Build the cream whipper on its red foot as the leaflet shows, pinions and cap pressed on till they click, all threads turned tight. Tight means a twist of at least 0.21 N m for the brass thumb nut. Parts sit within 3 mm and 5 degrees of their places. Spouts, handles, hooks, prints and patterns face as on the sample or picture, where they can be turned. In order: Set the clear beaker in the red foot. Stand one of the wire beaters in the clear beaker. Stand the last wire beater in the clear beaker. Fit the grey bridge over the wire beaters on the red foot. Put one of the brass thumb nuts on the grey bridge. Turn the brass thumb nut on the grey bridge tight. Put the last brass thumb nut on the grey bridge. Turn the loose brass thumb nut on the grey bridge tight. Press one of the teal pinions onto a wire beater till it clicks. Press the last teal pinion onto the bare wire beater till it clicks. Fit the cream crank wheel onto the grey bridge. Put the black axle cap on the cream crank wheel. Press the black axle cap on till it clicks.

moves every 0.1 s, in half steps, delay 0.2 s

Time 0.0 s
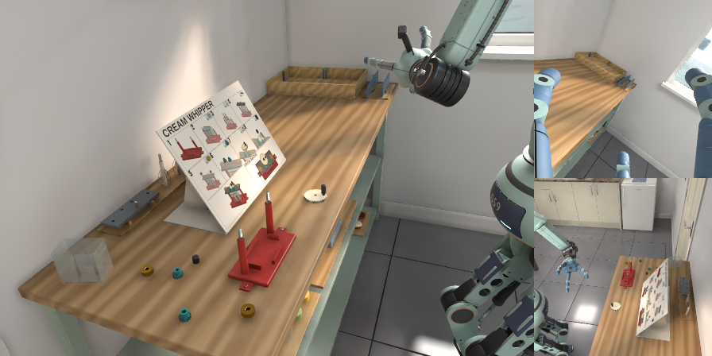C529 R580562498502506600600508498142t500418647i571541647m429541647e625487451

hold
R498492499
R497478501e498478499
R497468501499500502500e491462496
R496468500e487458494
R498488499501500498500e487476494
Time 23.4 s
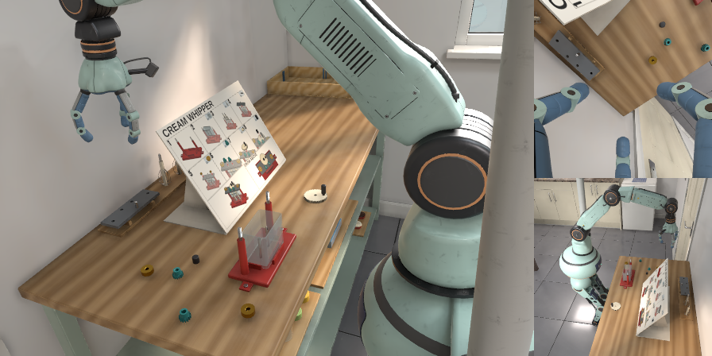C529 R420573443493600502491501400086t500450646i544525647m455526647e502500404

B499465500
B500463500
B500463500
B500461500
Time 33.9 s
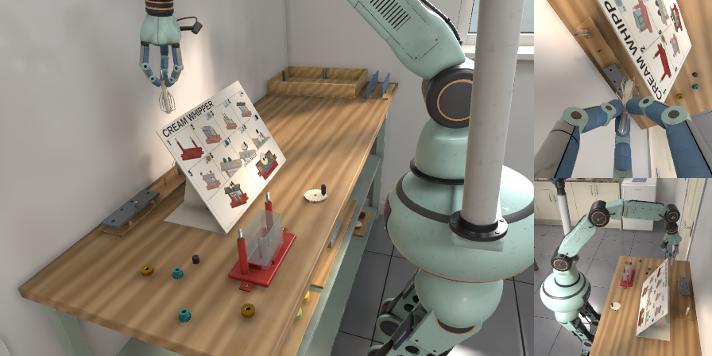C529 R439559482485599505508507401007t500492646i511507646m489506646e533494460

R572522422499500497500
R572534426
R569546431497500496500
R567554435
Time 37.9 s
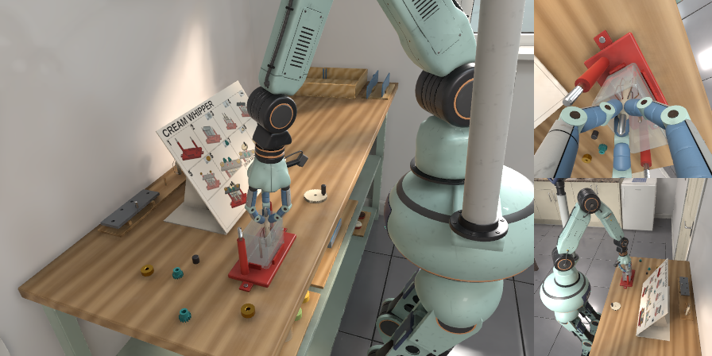C529 R493626433490599505510506401006t500490647i509505645m488505646e539488440

R500488500t500497500i503502500m497502500
R500474500t500496500i503502500m496502500
R500460500
R499452502t500496500m500501500
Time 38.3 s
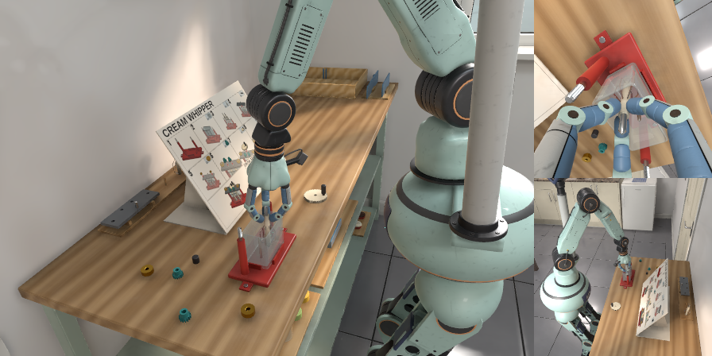C529 R493623433491599505510506401013t500487647i512507645m485507646e542486441

R500458500i500500501
R500470500i501501501
R500484500t500499500m501501500
hold
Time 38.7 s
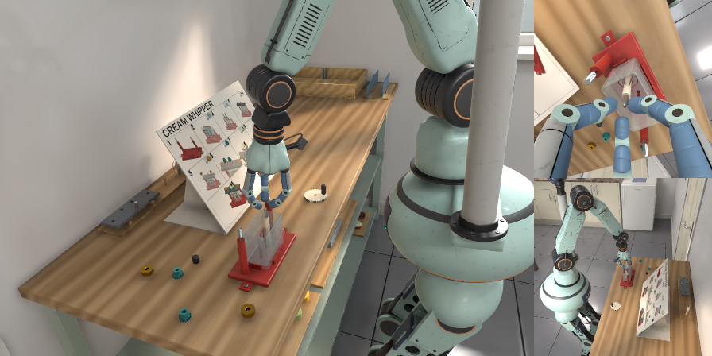C529 R493615433490599505510506401017t500484647i514508646m485508646e549482442

hold
hold
hold
hold
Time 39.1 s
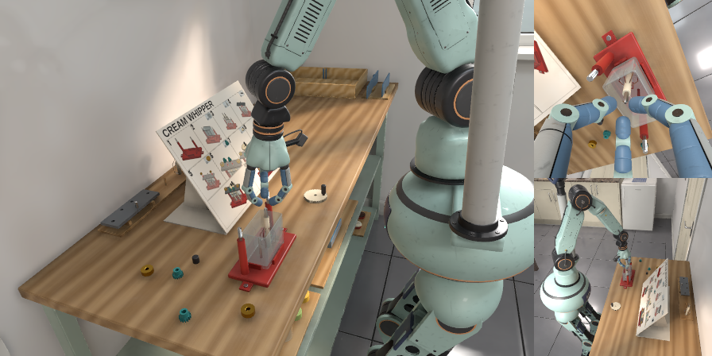C529 R493614433490599505510506401017t500483647i514508646m486509646e549482442

hold
R490490511t500490500i509505500m492505500
R479476525t500485500i513508500m487507500
R463462540
R454454549502500501500
R443446557
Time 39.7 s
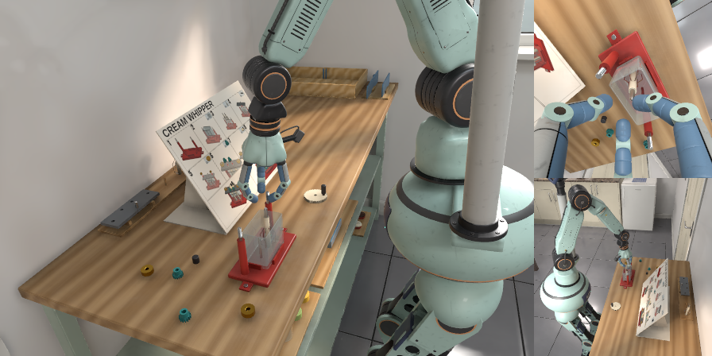C529 R490611436491599505510506401038t500472647i523513646m477513646e550481444

R437444561
R433446561502498501500
R431446560503498504500
R429448559
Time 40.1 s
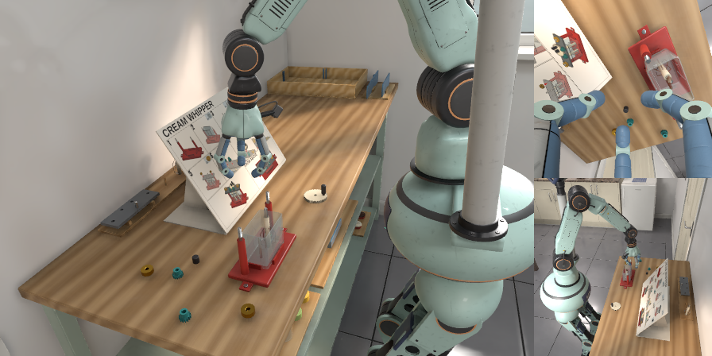C529 R478599449490599505510506401047t500468647i527516646m473516646e550482448

R427450558
R424454556
R421456557503500504500
R423460558
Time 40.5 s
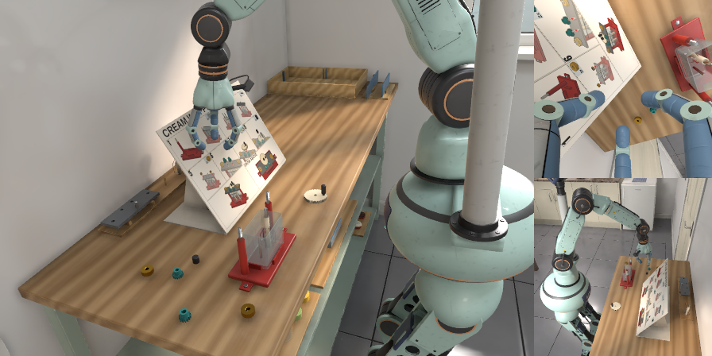C529 R462588461489599505511507401047t500468647i527516646m473516646e544485452

R426464560
R424470565
R424478570503500504500
R426488578
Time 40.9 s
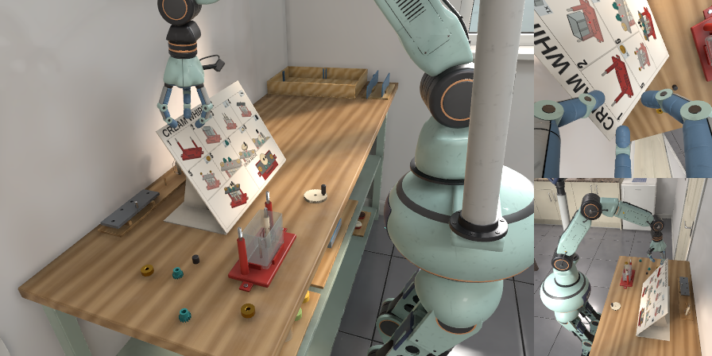C529 R445579474488599506511507401047t500468647i527516646m473516646e533493457

R435498579
R446512587501498503500
R455524592503498504500
R468538593
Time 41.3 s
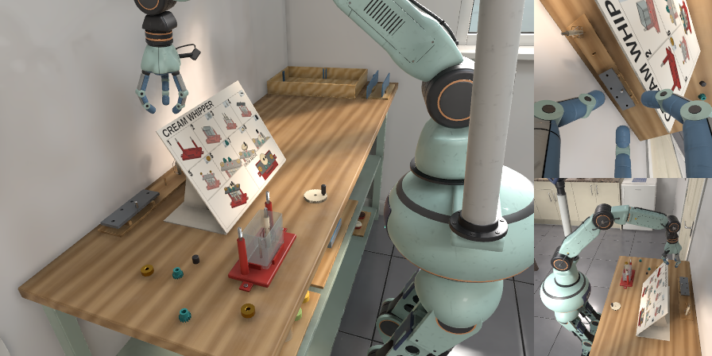C529 R430577491487599507511508401047t500468647i527516646m473516646e520507466

R478548590503500504500
R487558585
R494564580
R498574577503500504500
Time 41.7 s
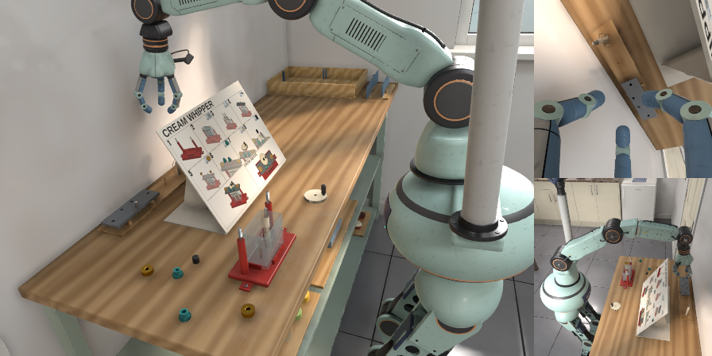C529 R424586511485599508512509401047t500468647i527516646m473516646e514522476

R502580570
R503582553
R503578539
R503564521
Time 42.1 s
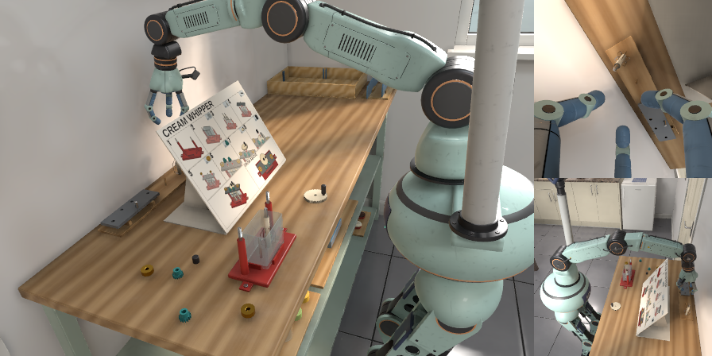C529 R424602526484598508512510401047t500468647i527516646m473516646e511534484

R502542510
R501520503
R500508500
hold
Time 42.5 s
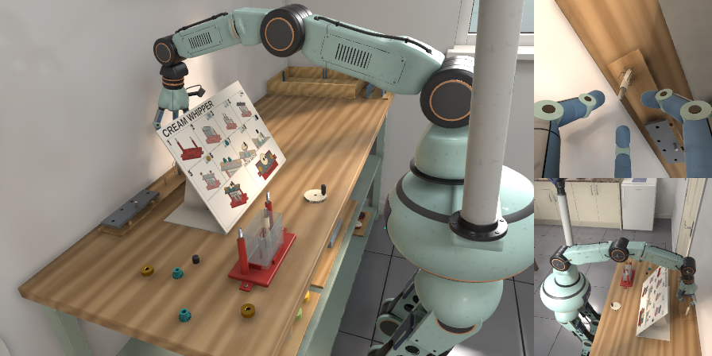C529 R424614531484598509512511401047t500468647i527516646m473516646e511539486

hold
R496516500t500505500i497498500m504498500
R493532501
R492546503t500505500i497498500m504498500
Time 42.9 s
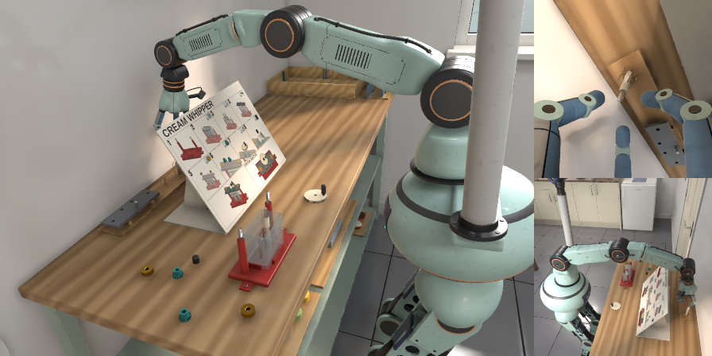C529 R424616531483598509512511401046t500469647i527516646m473515646e510540486

R489550504t500505500i497498500m504498500
R490546502t500505500i497498500m504498500
R493534501t500505500i497498500m504498500
R496518503t500505500i497498500m504498500
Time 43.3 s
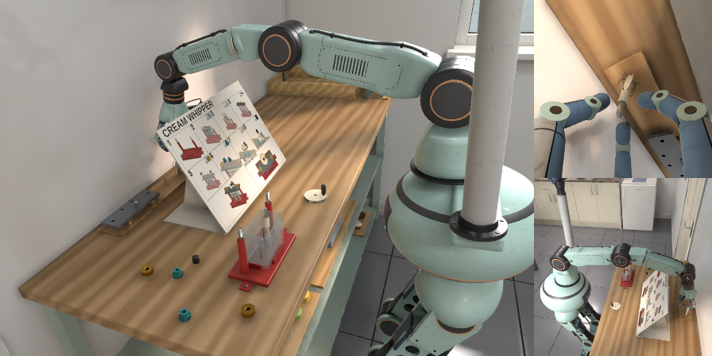C529 R422626531484598509512511401034t500476647i523513646m478513646e508549487

Rt500505500i497498500m504498500
Rt500505500i497498500m504498500
Rt500505500i497498500m504497500
Rt500505500i497498501m504497500
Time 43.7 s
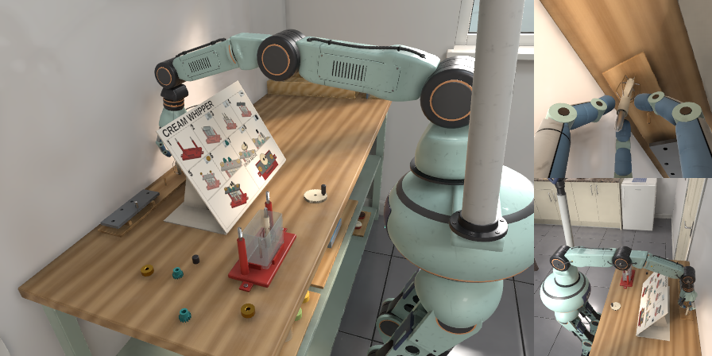C529 R421628531484598509512511401024t500483647i519511646m483510647e508552487

Rt500505500i497498501m504497500
Rt500505500i501501500m504498500
Rt500505500m504498500
Rt500501500m505498500
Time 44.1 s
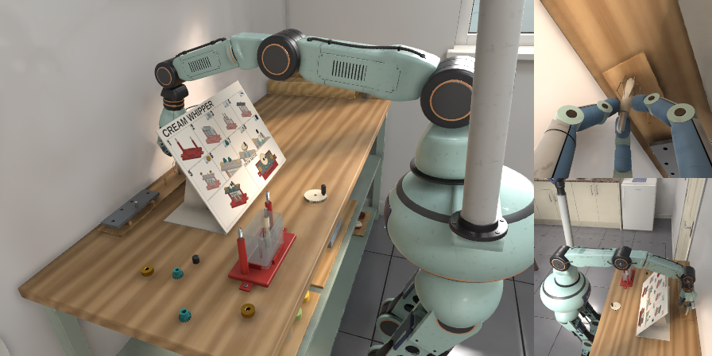C529 R421628531484598509512511401014t500489647i517509647m487507647e508552487

Rm503499500
Rt500506496i493496497m506496496
Rt500511494i488493495m510494493
Rt500508496i492496497m505496496
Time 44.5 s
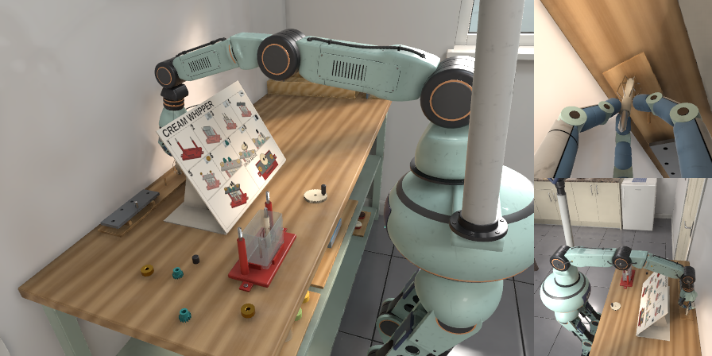C529 R421628531484598509512511401012t500490647i517510646m490506647e508552487

Ri493496497m505497497
Rt500507497i492494496m507496496
Rt500508496i491494495m508496495
hold
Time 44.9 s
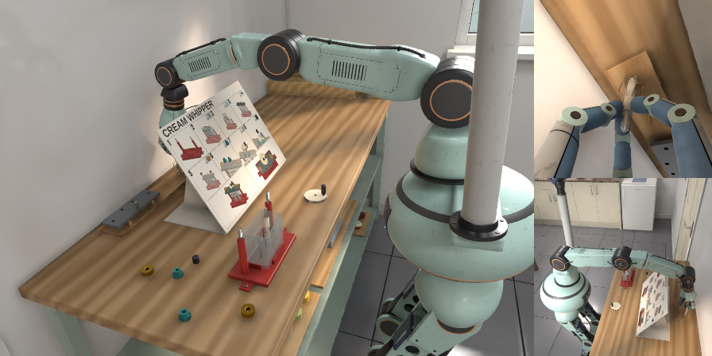C529 R421628531484598509512511401007t500492646i515509645m492504645e508552487

R500496500
R498482499i491493495m507497496
R498462499
R501438498
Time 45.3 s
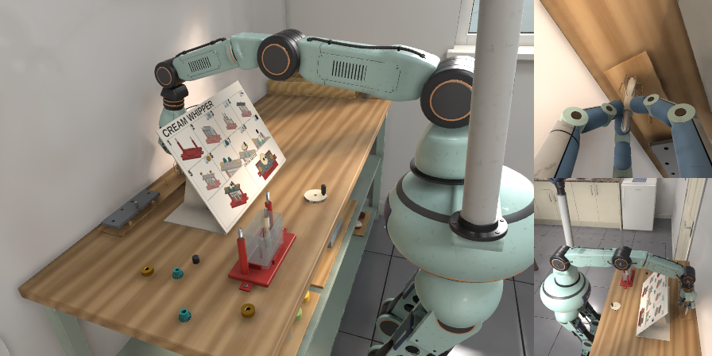C529 R421627531484598509512511401006t500493646i515509645m492504645e508551487

R503416499
R504402495
R509398491
R515396487
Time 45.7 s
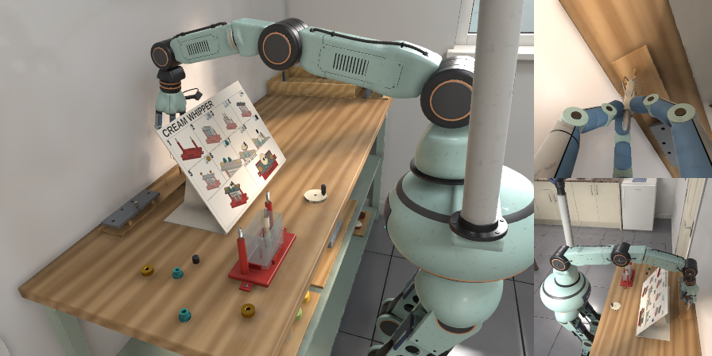C529 R422610531483598509512511401006t500493645i515509645m492504645e509543486

R520400481499498497500
R526402475
R530404470499500497500i490492494
R536410462t500507497i490493495m507497497
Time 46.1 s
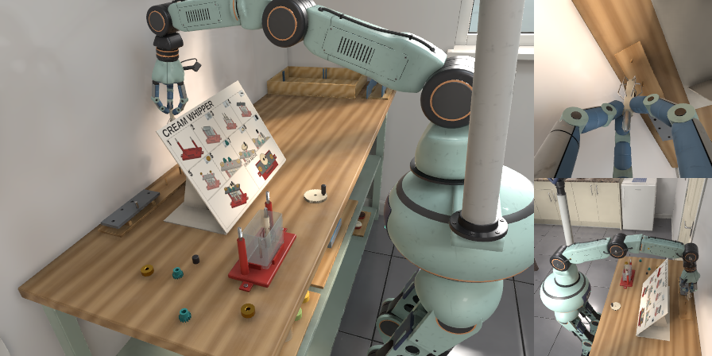C529 R426588527484598509513511401006t500493645i515509645m492504645e514528483

R540414455i489492494m507497496
R544424446499498497500i490493495m507497497
R549432437t500508496i488492494m508496496
R550446429t500509494i487491492m510495494
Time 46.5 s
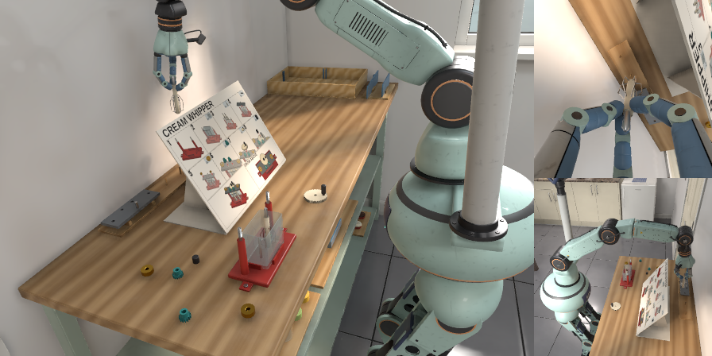C529 R434569517485598508513510401006t500493646i515508645m492504645e523509476

R552458421499500497500t500511494i485490491m511494493
R551474414497500496500t500510494
R548490410m511495494
R545506408
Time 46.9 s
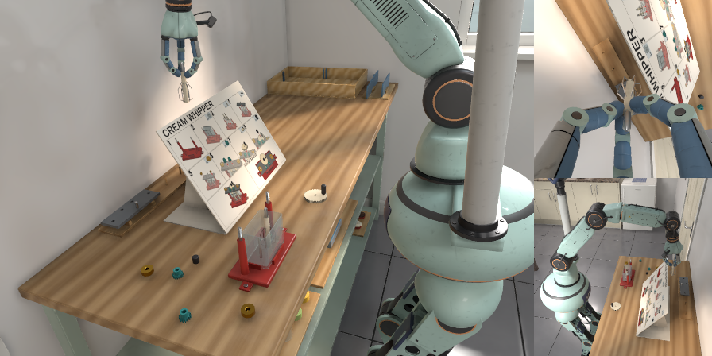C529 R446560500486599508513510401006t500493645i515508645m493504645e536493466

R541520407
R538530409499498497500
R537536411497498496500
R536542413
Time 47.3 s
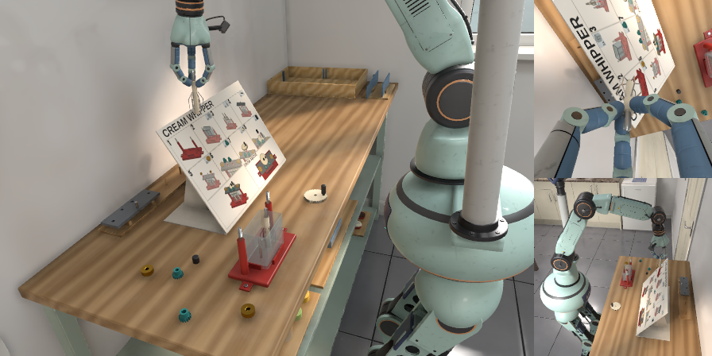C529 R455564480487599508514510401005t500494645i515508645m493503645e546484457

R536546413
R536550417t500509495i485489490m510496494
R538554418496500498500
R540554419
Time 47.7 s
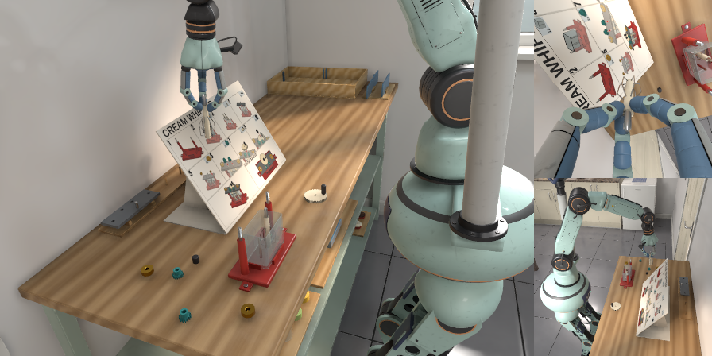C529 R463574462488599507514509401005t500494645i515508645m493503645e551481451

R540554422499498497500
R545558422499498497500t501507496i487491492m508498496
R548558425t501509496i485490491m510497495
R550556429t501509495i484490490m511497494
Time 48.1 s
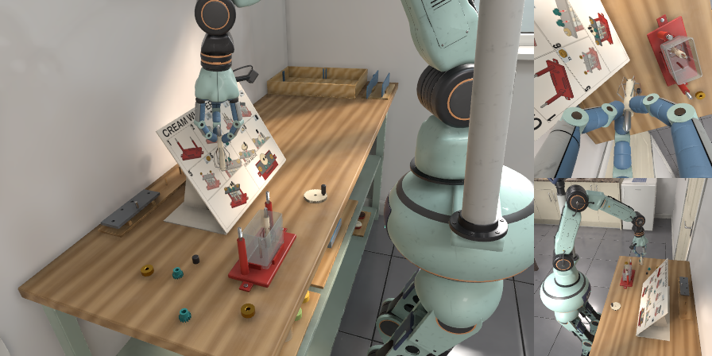C529 R472586444489599507515508401005t500493645i515508645m493503645e553480446

R552556430496500498500
R549552435t501509495
R546548442
R536536458
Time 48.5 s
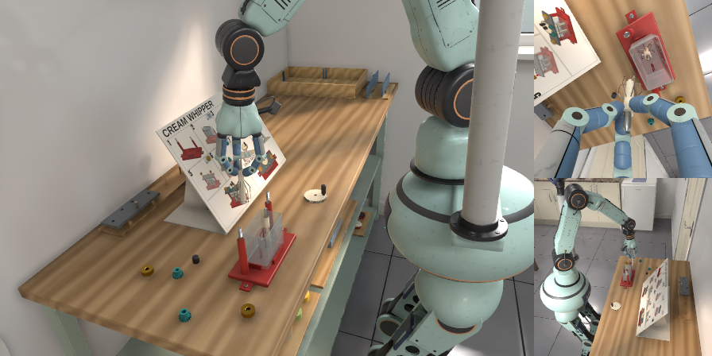C529 R483598429490599506515507401005t500494645i515508645m493504645e553480442

R527524473
R513512486t501507497i486491492m508498496
Rt501505497i488492493m505499497
R500500500t501505497
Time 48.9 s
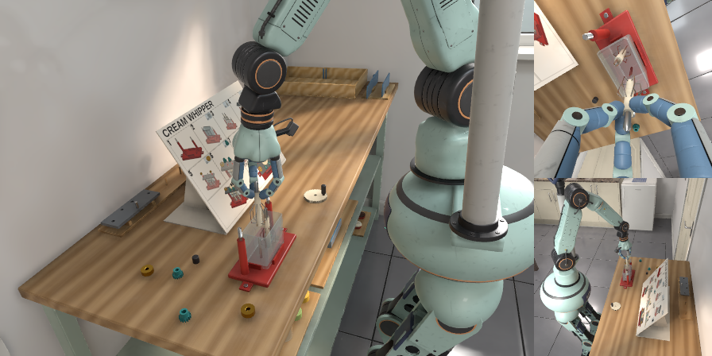C529 R489604423490599506515507401005t500493646i515508645m493504645e553480439

Rt501506497
Rt501506497
R496510505
R492520507
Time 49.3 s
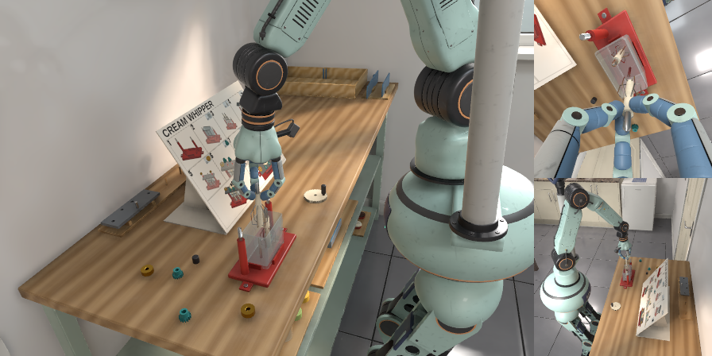C529 R489604423490599505515507401006t500493646i515508645m492504645e553480439

R493526505
R497530501
R500532500
R502532501
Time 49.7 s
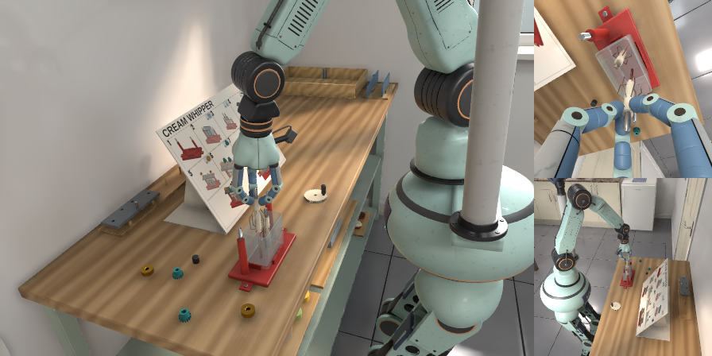C529 R488610424490599505515507401006t500493646i515508645m492504645e548482438

R502530501
R500530500
R500532500
R500532500
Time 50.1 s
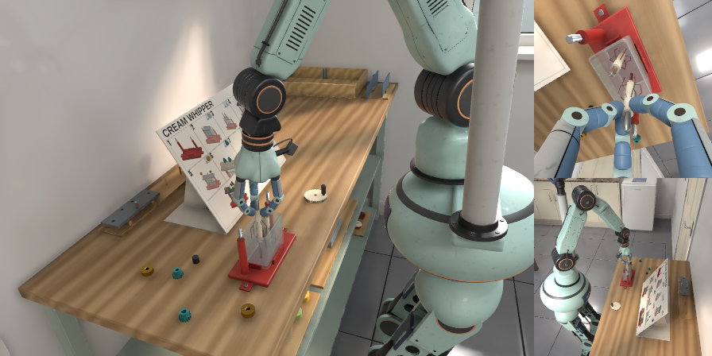C529 R488616424490599505515507401006t500493646i515508645m492504645e544485437

R500532500497500501500t501505497i487493493m506499498
R500530500
R502530501
R502526501
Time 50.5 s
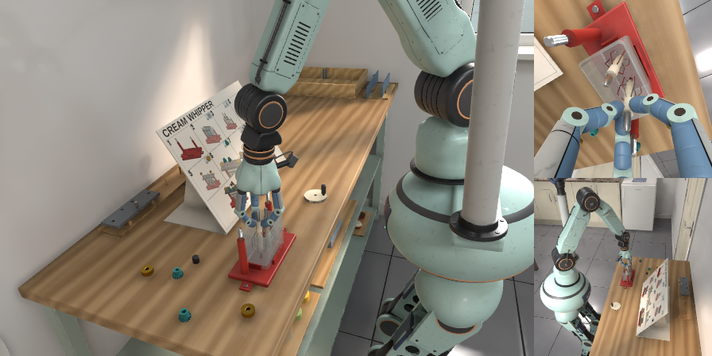C529 R488623424490599504515506401006t500493645i515508645m492504645e539488436

R502516501
Rt501507497i488493493m508498496
Rt501509496i487492493m511497495
Rt501510495i486492492m513496493
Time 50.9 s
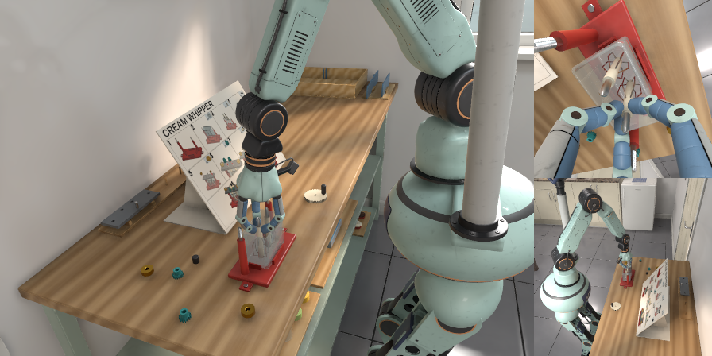C529 R488626424490599504515505401006t500492646i513507644m491504646e537489436

R500508500t500507496i490494494m510497495
R500504500t500502499i497498498m503499499
R500498500t500498500i501501500m499501500
R500482500502498501500t500496500i503502500m497502500
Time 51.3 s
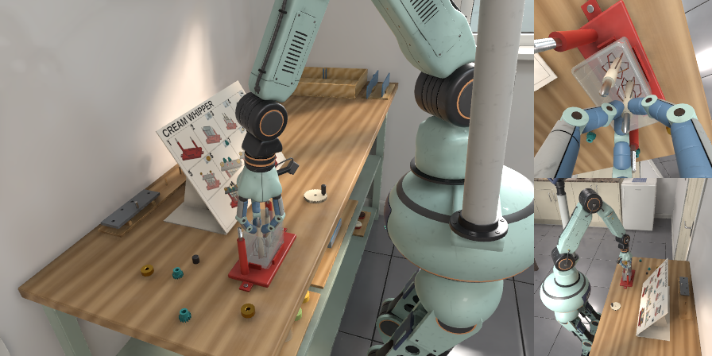C529 R488626424490599504515505401006t500493646i513507644m491504646e537490436

R500464500504498502500
R500444500
R500436500504500502500t500495500m498502500
R498442504500502509500i500500502m498502501
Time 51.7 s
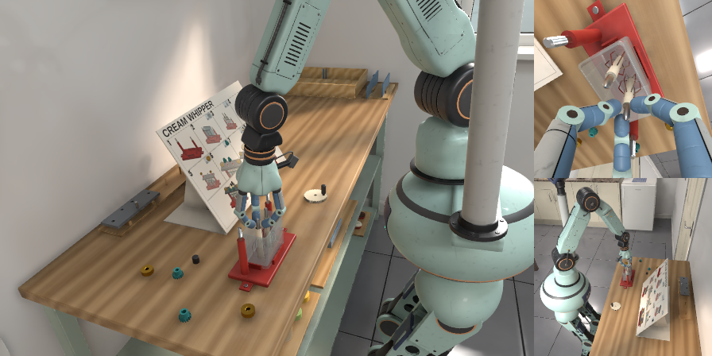C529 R488619424489599505516507401013t500489646i516509644m488505646e542486437

R498456508492506516500t500496501i498499502m498502501
R495464515485508522500t500498501
R491470522483512525500i498499501
R484476532483516525500t500499500m499501500
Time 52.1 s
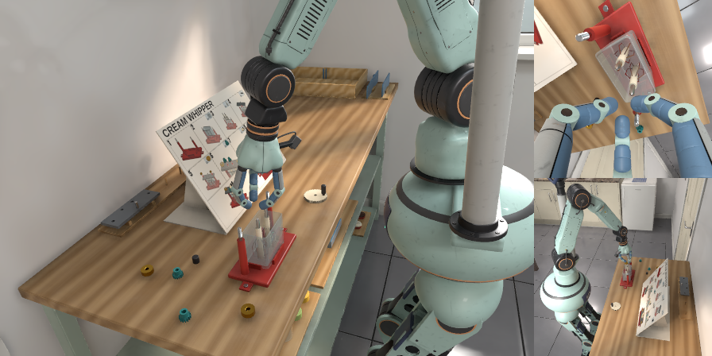C529 R487608425479598501511503401017t500484647i515509646m486507646e553480441

R478484540486520520500
R470500557489526513500m500501500
R465518567491530505500
R461526570494530499500
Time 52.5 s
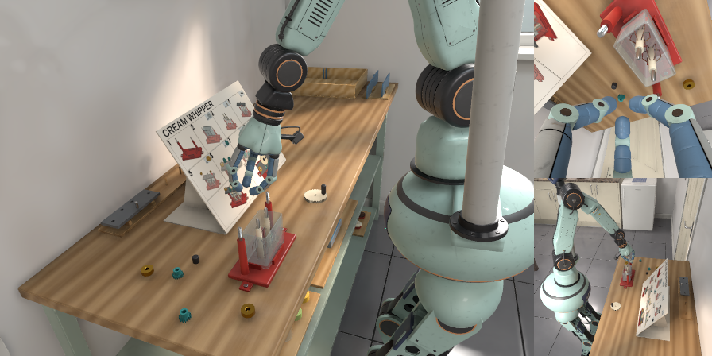C529 R482605434464593495496493400018t500483647i515508647m485508646e557478445

R460526567495528497500
R468520556496522498500
R479510539499514502500
R490504520
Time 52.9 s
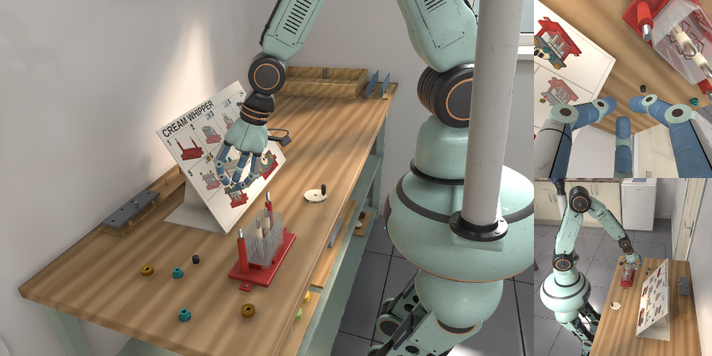C529 R474610448465594498476489404018t500483647i515508647m486509646e548482449

hold
hold
hold
B500501500
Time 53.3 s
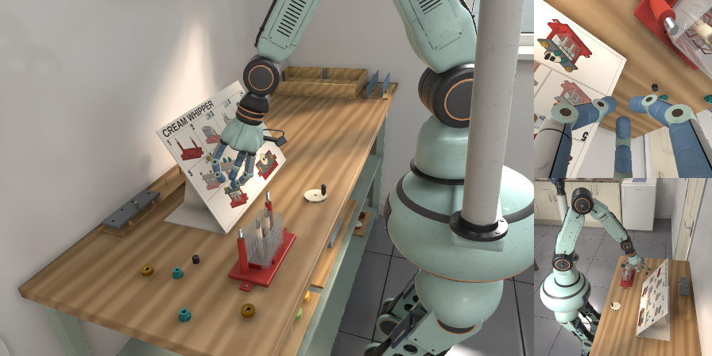C529 R473611450464593499474489404018t500483647i515508647m486509646e547483450

B500504500
B500508500
B500513500
B499517500
